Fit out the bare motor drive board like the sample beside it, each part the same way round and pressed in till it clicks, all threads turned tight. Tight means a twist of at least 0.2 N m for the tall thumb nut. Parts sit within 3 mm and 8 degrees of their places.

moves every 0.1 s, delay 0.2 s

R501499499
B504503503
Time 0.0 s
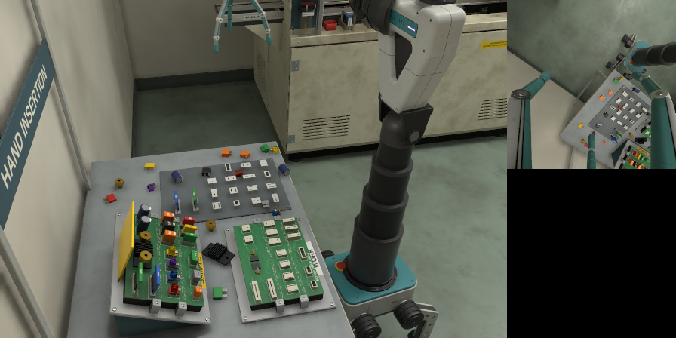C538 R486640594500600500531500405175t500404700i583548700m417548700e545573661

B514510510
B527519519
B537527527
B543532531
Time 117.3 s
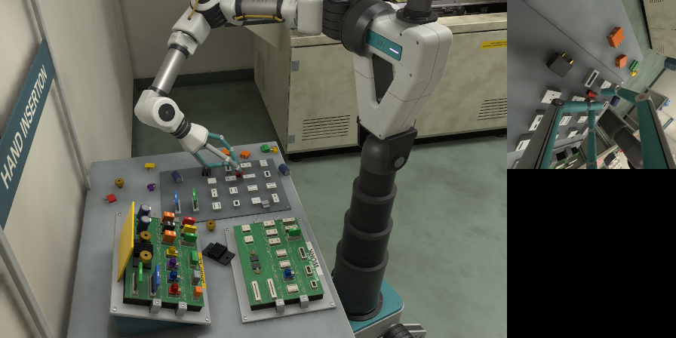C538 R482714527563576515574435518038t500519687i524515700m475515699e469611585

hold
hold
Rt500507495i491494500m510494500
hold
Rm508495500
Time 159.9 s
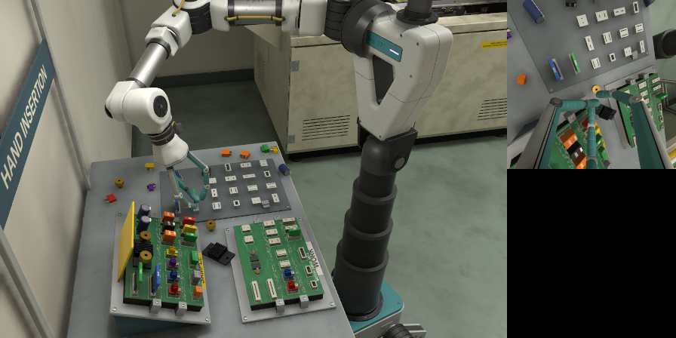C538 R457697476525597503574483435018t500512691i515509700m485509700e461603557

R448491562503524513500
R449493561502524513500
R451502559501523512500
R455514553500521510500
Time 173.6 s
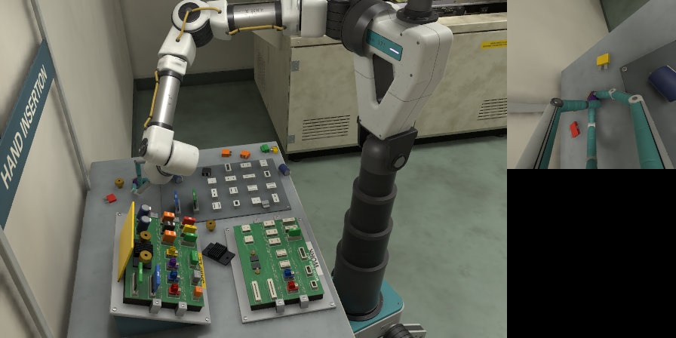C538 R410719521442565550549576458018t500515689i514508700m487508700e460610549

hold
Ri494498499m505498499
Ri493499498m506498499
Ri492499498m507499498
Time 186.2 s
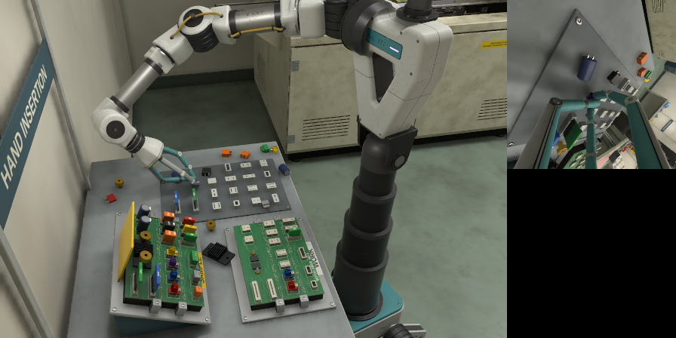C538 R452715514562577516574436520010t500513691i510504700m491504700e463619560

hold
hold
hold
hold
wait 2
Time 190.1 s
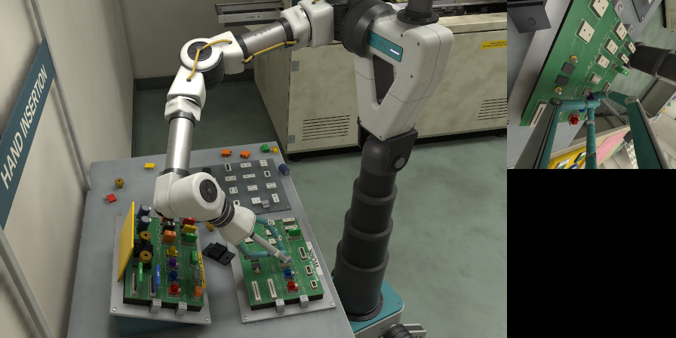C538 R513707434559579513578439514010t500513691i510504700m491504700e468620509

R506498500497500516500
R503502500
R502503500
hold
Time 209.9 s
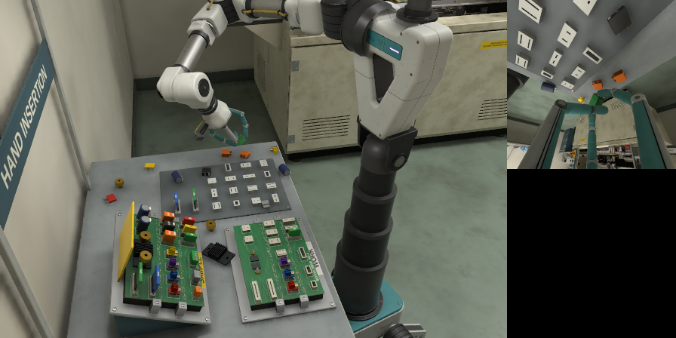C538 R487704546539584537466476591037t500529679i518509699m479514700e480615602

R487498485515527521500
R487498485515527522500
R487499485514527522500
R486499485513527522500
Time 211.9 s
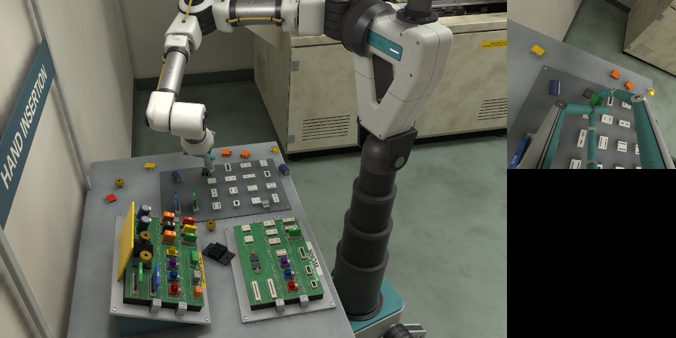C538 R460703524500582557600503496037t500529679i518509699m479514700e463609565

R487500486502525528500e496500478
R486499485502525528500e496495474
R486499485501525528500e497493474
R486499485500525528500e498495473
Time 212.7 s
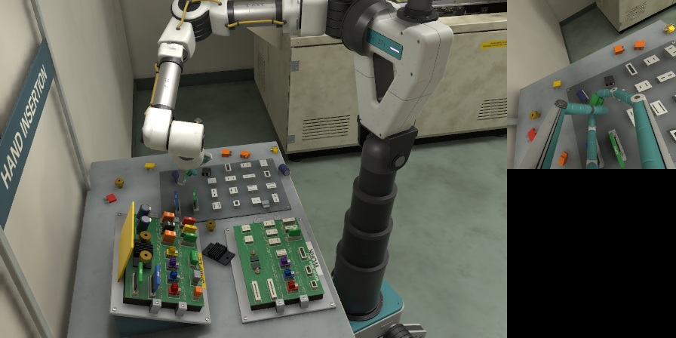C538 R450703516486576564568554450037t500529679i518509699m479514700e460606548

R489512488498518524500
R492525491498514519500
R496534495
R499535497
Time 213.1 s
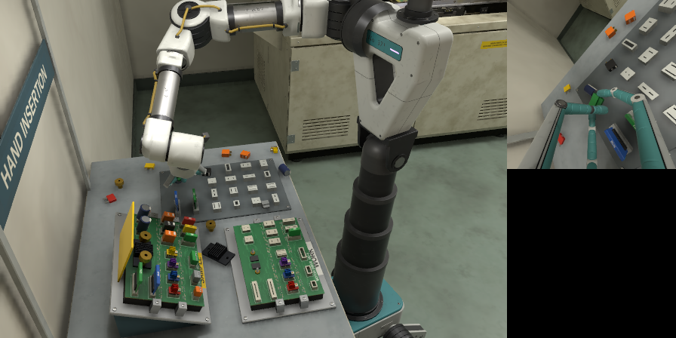C538 R445705511479572567531569435037t500529679i518509699m479514700e460608541

R501526499500501502500
R502515499
R501506500
hold
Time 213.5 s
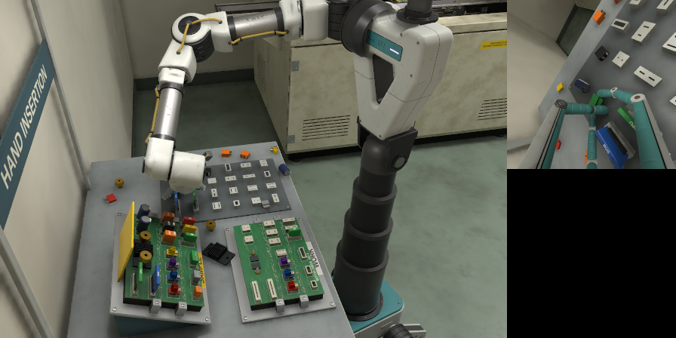C538 R444716511478570567523571433037t500529679i518509699m479514700e461615536

hold
hold
Ri506503500m497502500
Ri505503499m495503500
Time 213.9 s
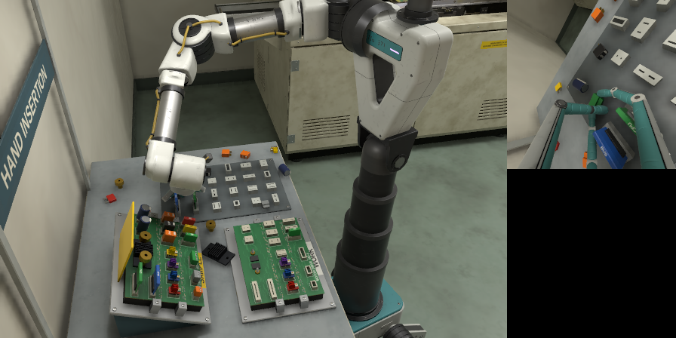C538 R444717511478570567523571433037t500529679i518509699m479514700e461616536

Rm494504500
Ri506503500m494503500
Ri504502501m496503501
Ri502501501m499503501
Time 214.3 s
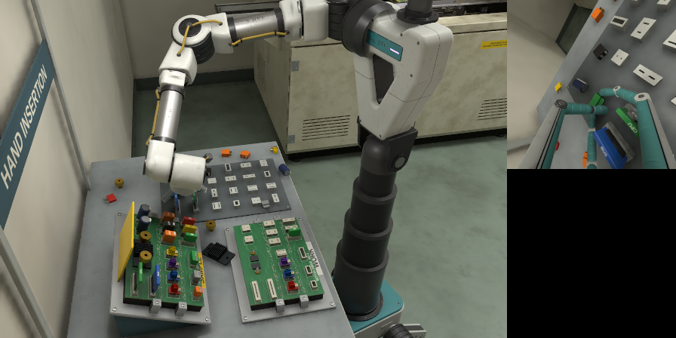C538 R444717511478570567523571433043t500529679i523512698m476515700e461616536

Rm502502502
Rm505501502
Rm507501501
Rm508502500
Rm505502498
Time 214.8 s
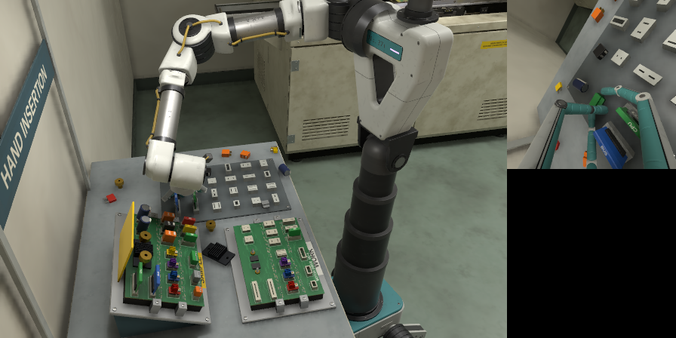C538 R444717510477570567523571433044t500529679i526513699m477514701e461616536

Rm500504498
Rm496502498
Rm493500499
Rm489499501
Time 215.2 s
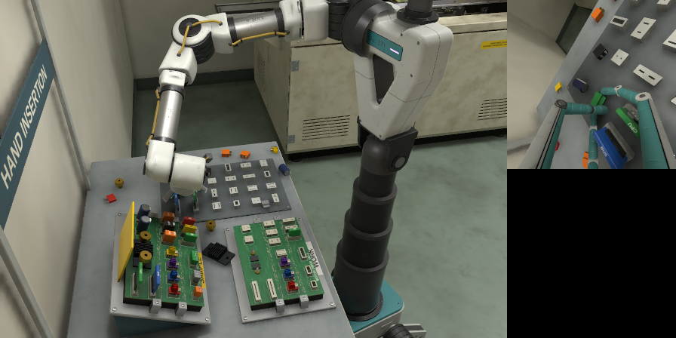C538 R444717511478570567523571433042t500529679i526513699m482515699e461616536

R502495498m494499502
R503489496m499500501
R503483493i500501500
R504480492
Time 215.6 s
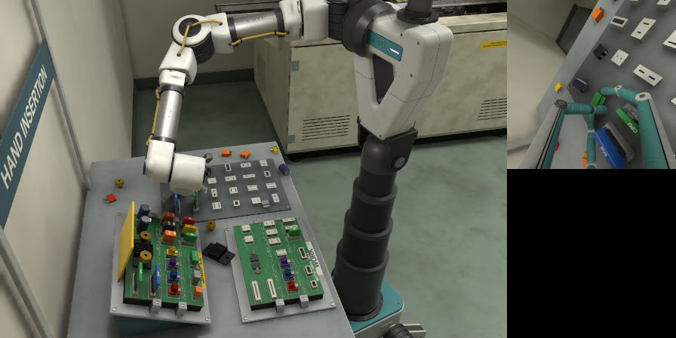C538 R444716511478570567523571433047t500529679i526513699m473515700e461616536

R503482493
R503488495
hold
hold
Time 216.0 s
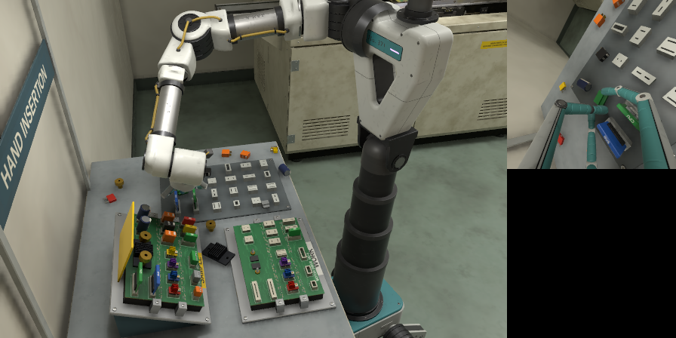C538 R445711508478571567523571433046t500529679i525514699m474515700e461613536

R501498499
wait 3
Rt500490507
hold
Rt500491506
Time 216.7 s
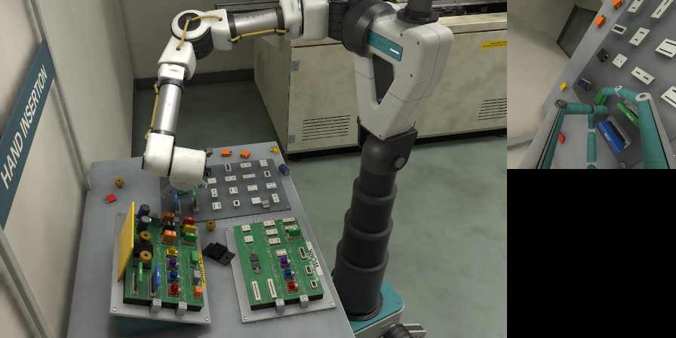C538 R445710508478570567523571433046t500529679i525514699m474515700e461613535

Rt500496503
hold
hold
hold
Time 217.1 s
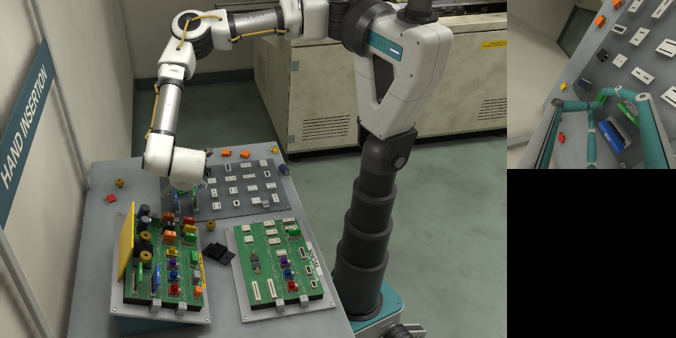C538 R445710508478570567523571433039t500519687i525514699m474515700e461613535

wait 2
R501489500499498498500
R501480501498495494500
R500479502495490488500
R500485504493485483500
R500492505491480479500
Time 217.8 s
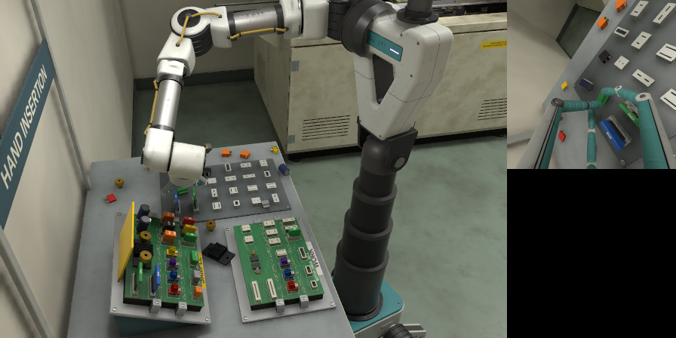C538 R445707508478572566527569433038t500518688i525514699m474515700e461611537

R499495504490477477500
R499496505489475477500
R499496505488474478500
R499496505487473480500e506490543
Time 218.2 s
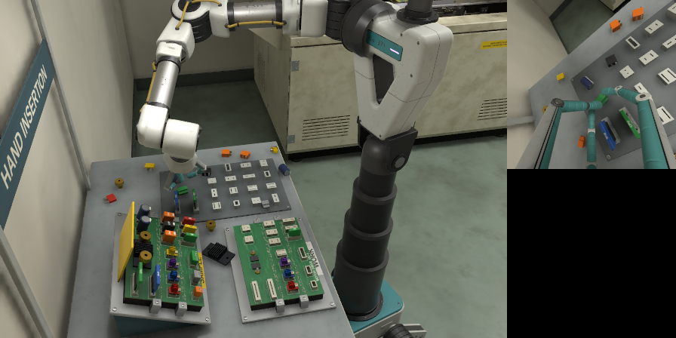C538 R444705509483582554556553436038t500518688i525514699m475515700e460607548

R499496505487472481500e508494545
R499497505487471482500e509494543
R499497505486471483500e511499543
R499497505485470485500
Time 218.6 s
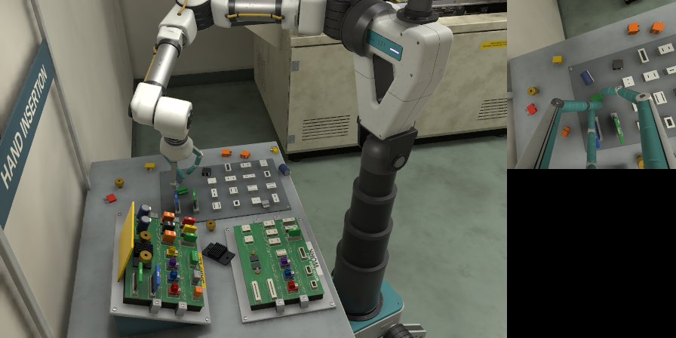C538 R444705509489592538582530452038t500518688i525514699m475515700e462604561

R499497505485470486500
R499498506484469488500
R499498505484469489500
R498498506483469491500
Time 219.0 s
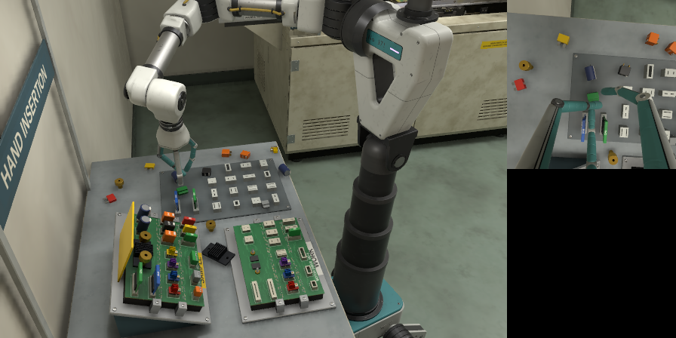C538 R444705510496598520597508479038t500518688i525514699m475515700e465603575

R499498505483469492500
R499498506482469494500
R498498505482469495500
R498499506481469496500
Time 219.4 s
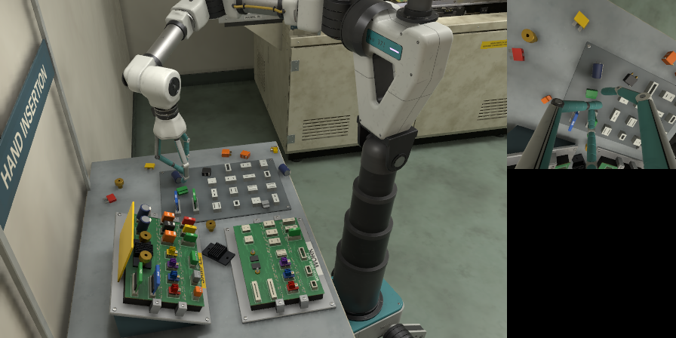C538 R444705511503600502599496513038t500518688i525514699m475515700e470606587

R498499505480469498500
R499499506480470499500
R499499506479470501500
R499499506479470502500
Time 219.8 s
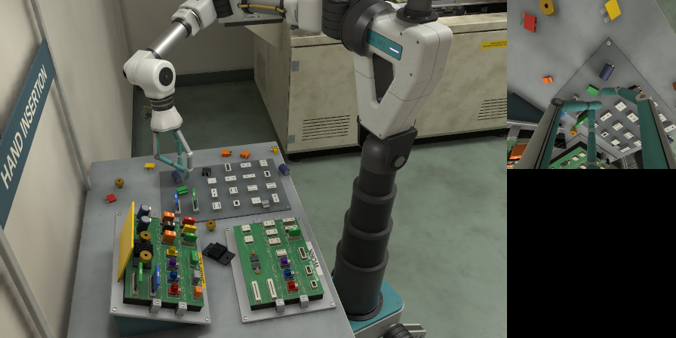C538 R443705511511598484589498546038t500518688i525514699m475515700e476609597

R499500505478470504500
R498500505478471505500
R499500505477472506500
R499500505477473508500
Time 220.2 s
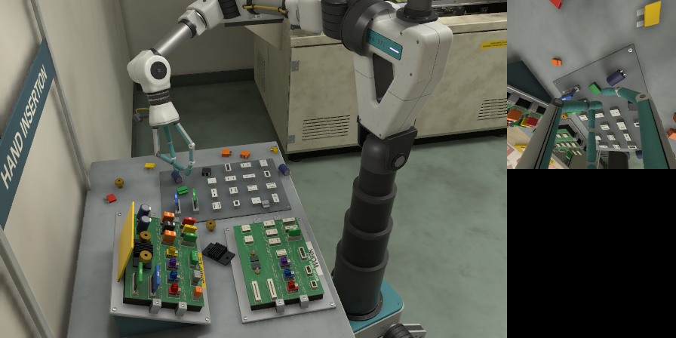C538 R443705512518592466569513571038t500518688i525514699m475515700e481612604

R499500505476474509500
R499500505476474510500
R499500505476475511500e508511506
R499501505475476512500e506511504
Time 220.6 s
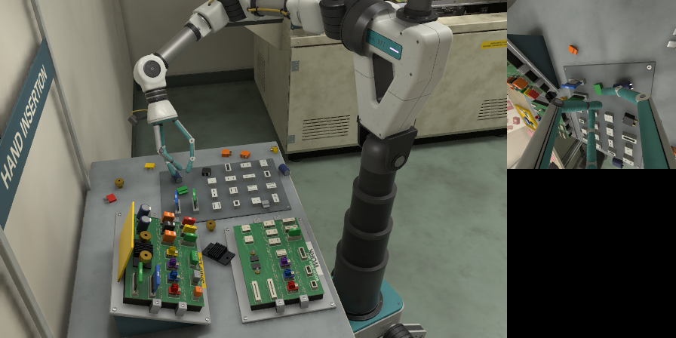C538 R443705512524583450544537582038t500518688i525514699m475515700e486615609

R499501505475477514500
R499501505475479514500
R500501504476481515500
R500501503477483514500
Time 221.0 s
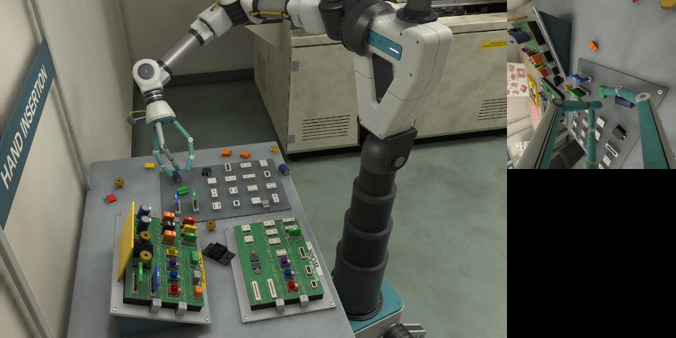C538 R442704513529571436516562576038t500518688i525514699m475515700e488619610

R500501503478484514500
R500503502479486513500
R501507500482488512500
R503516497487492509500
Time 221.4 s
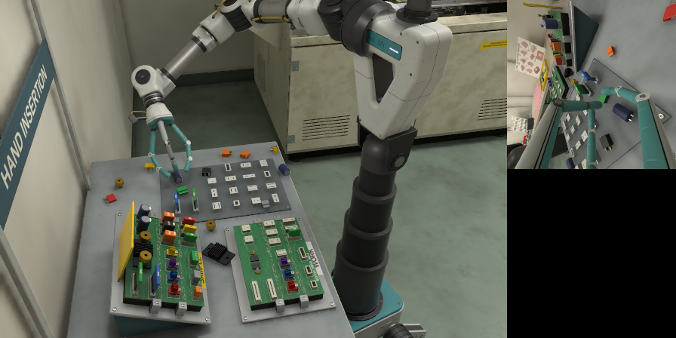C538 R442704514533558425493581559038t500518688i525514699m475515700e489623610

R503522495
R504519495
hold
hold
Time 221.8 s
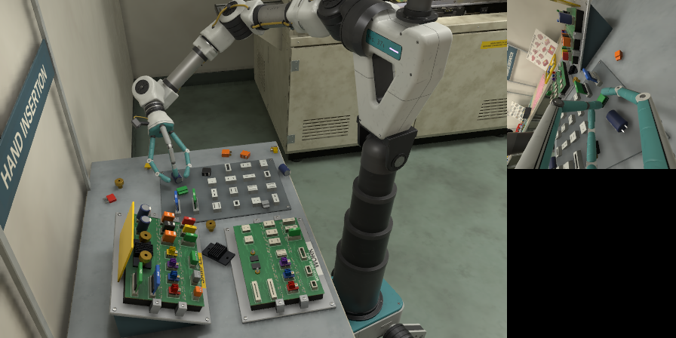C538 R442709513535550421480587546038t500518688i525514699m475515700e488629607

hold
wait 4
R503503498
R505507496500499500500
R507511494
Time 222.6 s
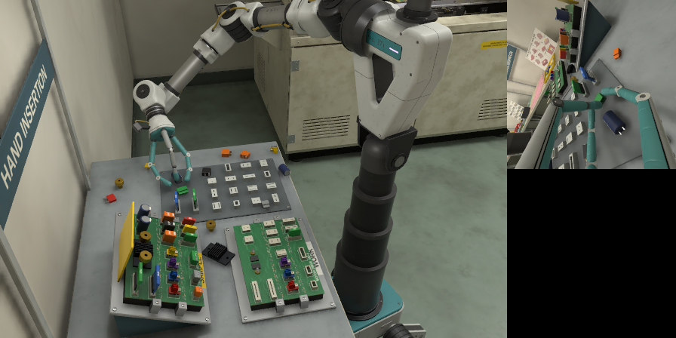C538 R443711513535550421480587545038t500518688i525514699m475515700e488631607

R507512494500499501500
R506511494
R504508495
hold
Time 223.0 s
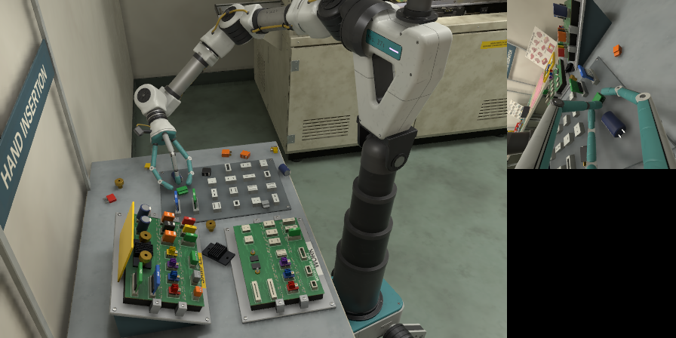C538 R444713511536549421480587545038t500518688i525514699m475515700e488633605

hold
R502500499
hold
hold
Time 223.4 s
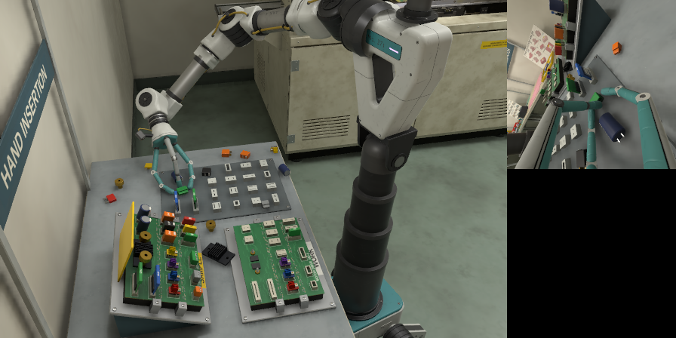C538 R445716510536550421479587545038t500518688i525514699m475515700e488634605

hold
Ri494497500m507496500
hold
Ri494497500m507496500
Ri495497500m505497499
Ri493497500m507496498
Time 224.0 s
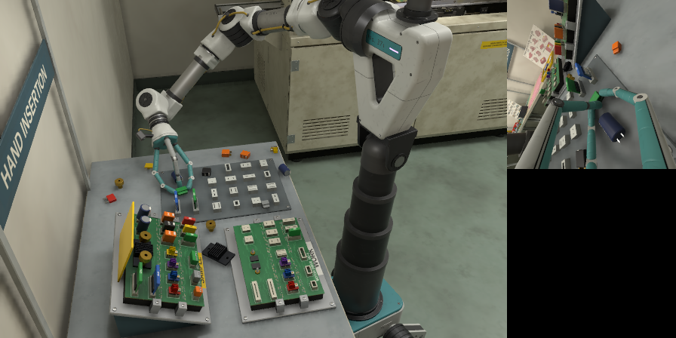C538 R445717510536550421479587545031t500518688i521512700m480512700e488634605

Rm509496497
Ri491498499m511497497
Ri489498497m511499497
Ri488499497m511501498
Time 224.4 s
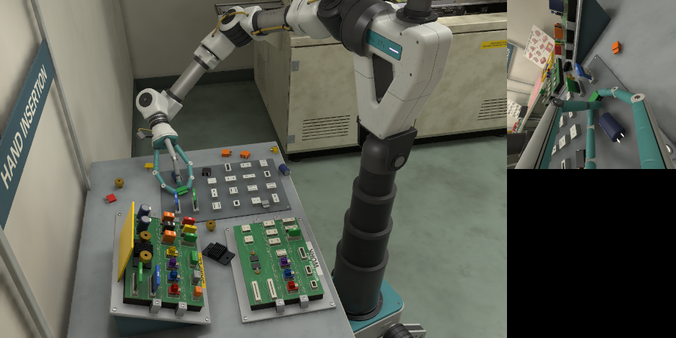C538 R445717510536550421479587545028t500518688i521510701m481509699e488634605

Ri487500497m512502498
hold
hold
R502494500
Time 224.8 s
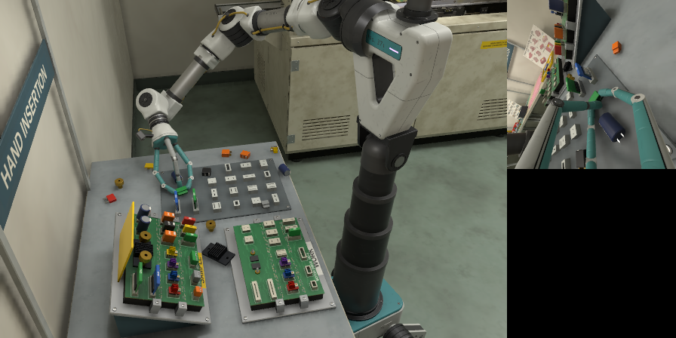C538 R445717510536550421479587545029t500518688i520511701m482510700e488634605

R502491500
R501487500
R501487499
R501490499
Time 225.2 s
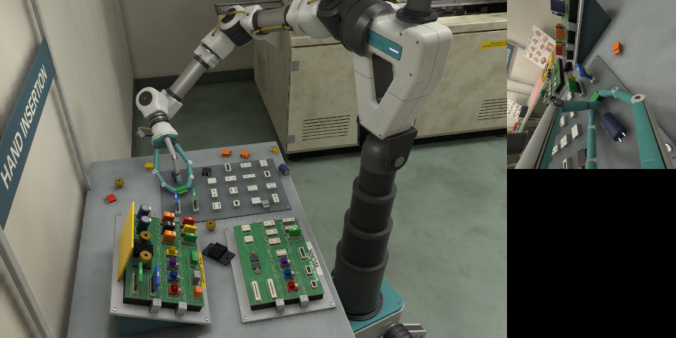C538 R445715510536550421479587545029t500518688i520512701m482511700e488633605

hold
hold
hold
hold
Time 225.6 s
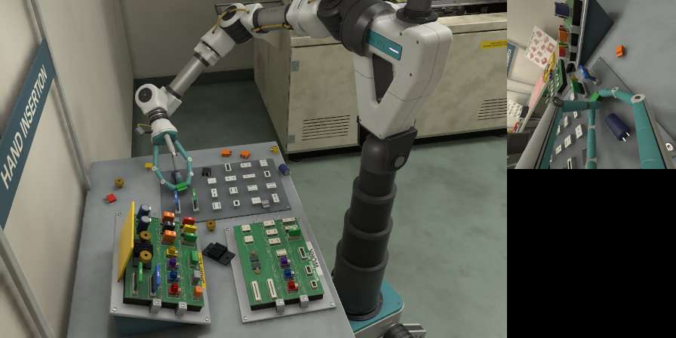C538 R445713510536550421479587545029t500518688i520512701m482511700e488632606

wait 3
R502480500
R503463498501500499500e502481509
R512451490507503495500
R523452479513506489500
R534464468520509484500
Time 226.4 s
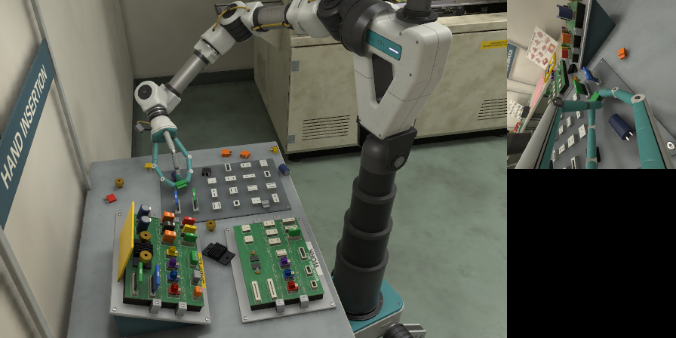C538 R445708510536550421479587545029t500518688i520512701m482511700e489630608

R540476462524512481500
R544486459526514480500
R545490458528515480500
R546491457528516481500
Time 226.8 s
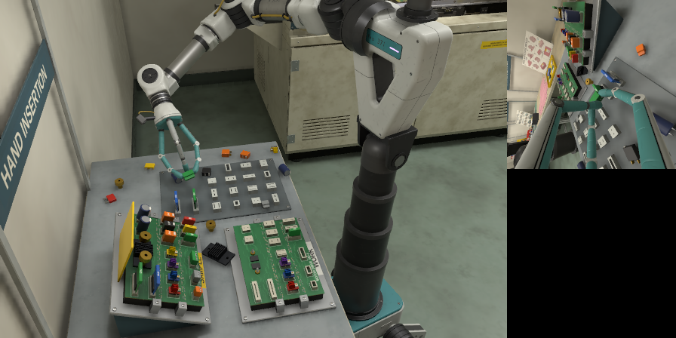C538 R452697504537557426492581559029t500518688i520512701m482511700e489621611

R545492457528517482500e477488477
R545492457529519484500e473488470
R545492457529519485500e470487464
R546492457529520486500e468488456
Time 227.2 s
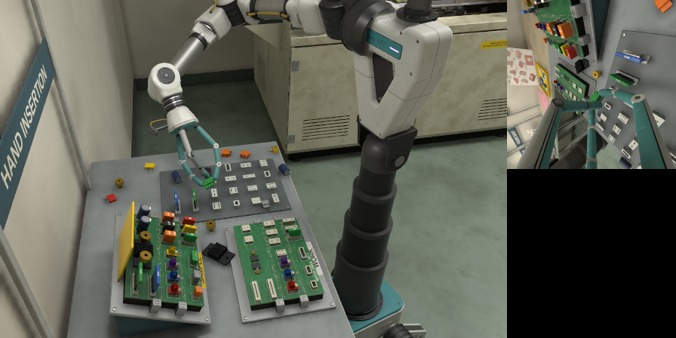C538 R468695490540571441522555581029t500518688i520512701m482511700e484618606

R546493457529521486500e467486450
R546493457529522488500
R546493457530522489500
R546493456530522491500
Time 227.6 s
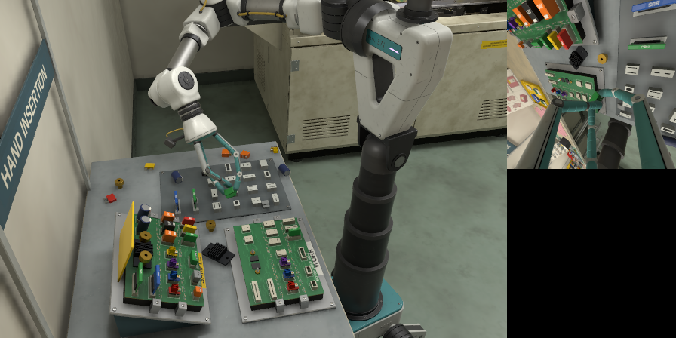C538 R480694479541580455543527586029t500518688i520512701m482511700e474614592

R546494456530523492500
R546494457530523493500
R546494457529524494500e486480414
R546494457529524496500e492478412
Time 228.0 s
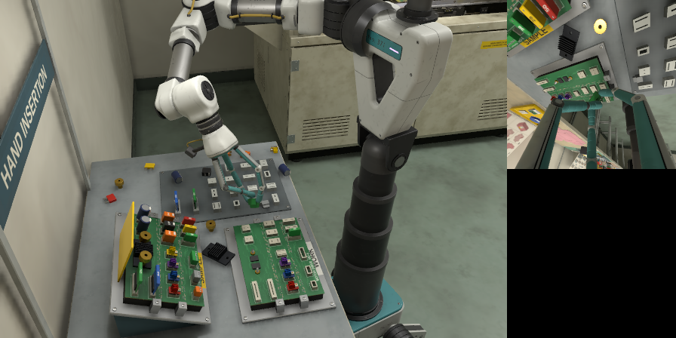C538 R497692465542587475566490574029t500518688i520512701m482511700e463608569

R545495457529524497500
R546498457529524499500
R544503459528522500500
R535520468522517500500
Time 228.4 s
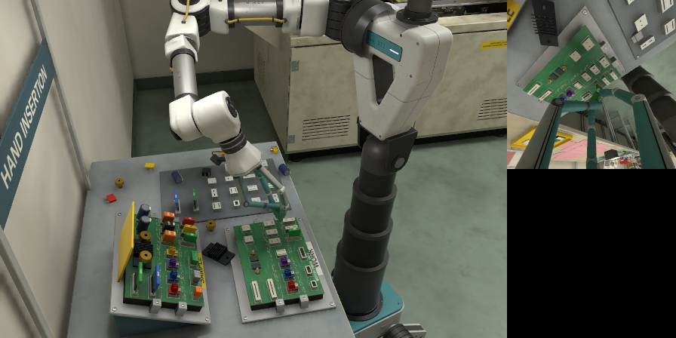C538 R511691453542590493581466547029t500518688i520512701m482511700e460601540

R523537479514511500500
R511545491
R505541497502503500500
R502528500
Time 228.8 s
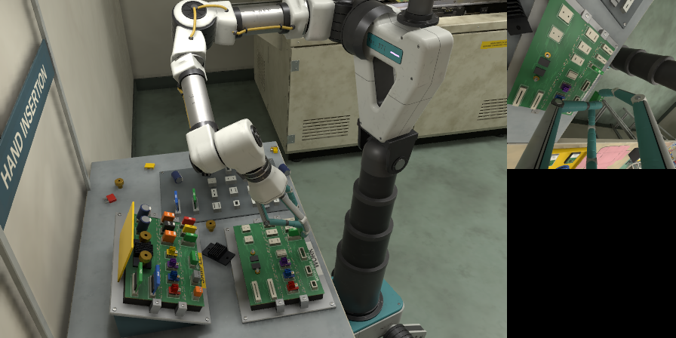C538 R523696443543590509588456519029t500518688i520512701m482511700e464601516

hold
hold
R501501500500500501500
hold
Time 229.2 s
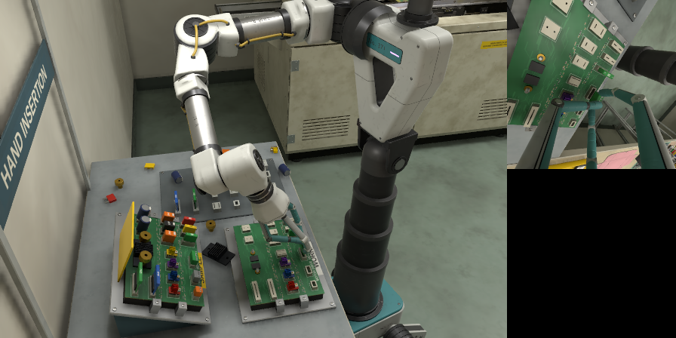C538 R524707442543590510588456516029t500518688i520512701m482511700e465608513

hold
hold
hold
hold
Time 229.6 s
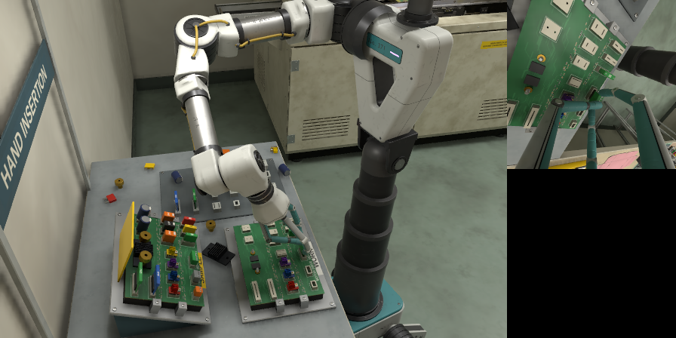C538 R524707442542590510589456516029t500518688i520512701m482511700e465608513

R503498499499500506500
R505497500498500512500
R508497500497500516500
R509497500497500518500
R509497500497500519500
R507498500498501518500
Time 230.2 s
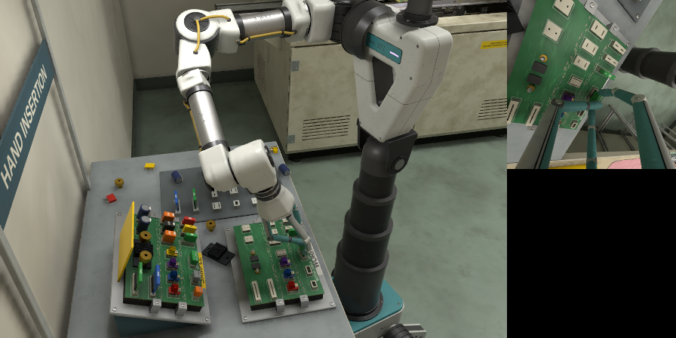C538 R524707442534594508592465517029t500518688i520512701m482511700e466603510

R506500500498501513500
R504502500499500507500
hold
R501502500
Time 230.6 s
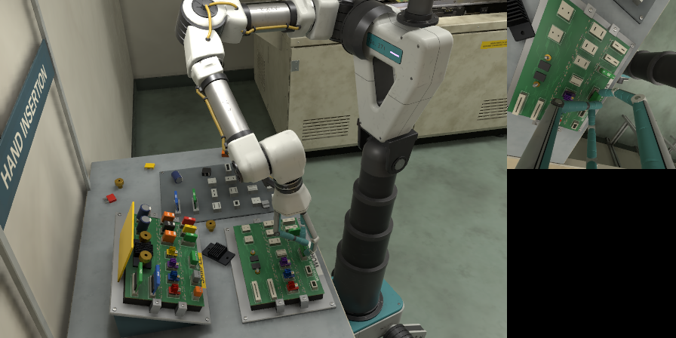C538 R525707442515599505597484517029t500518688i520512701m482511700e470592503

R502501500
R504501500
hold
R504500500
